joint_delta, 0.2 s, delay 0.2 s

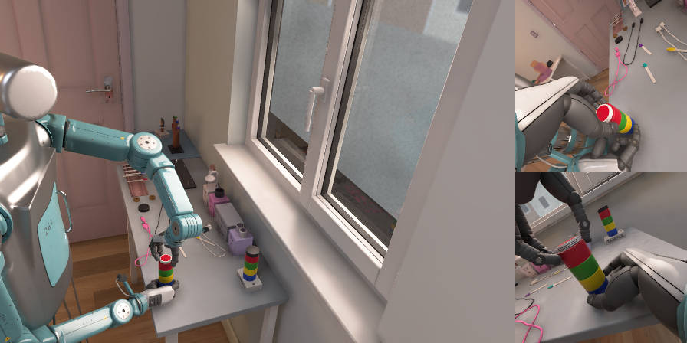R joints 4 0 -38 73 -48 1 123, 404 100 14, 18 91 -38, 98 -19 0, 24, tips 15 20 124, 14 73 125, 6 45 63. L joints 83 5 -111 73 97 -101 -162, 404 103 107, 0 0 -100, 63 -78 0, 42, tips 21 -18 125, 23 -75 125, 5 -74 125. Torso joints 351. Base. Camera 376 -864 980, 25 84 -49, 97 -23 11

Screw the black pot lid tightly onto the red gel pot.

R502504495503502497503485t501527492i504474492m500500500 L526634543581588511663513t496506500i500494500m501492500 T499 B500500500
